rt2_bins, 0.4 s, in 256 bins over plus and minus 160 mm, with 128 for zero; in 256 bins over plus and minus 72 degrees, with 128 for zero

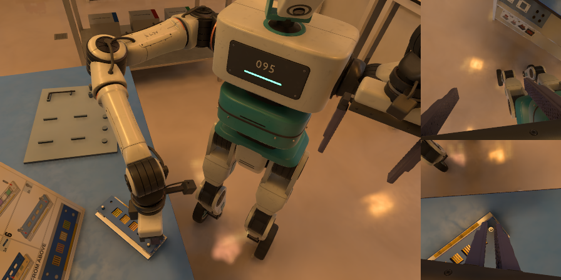R 520 -68 42, 0 0 -100, 78 62 0, 14. L 263 264 315, 0 0 -100, 0 -100 0, 128. Base. Camera 737 162 745, -61 -30 -74, -51 86 7

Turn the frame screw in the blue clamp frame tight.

0 128 128 128 128 128 209 226 128 128 128 128 128 128 0 128 128 128
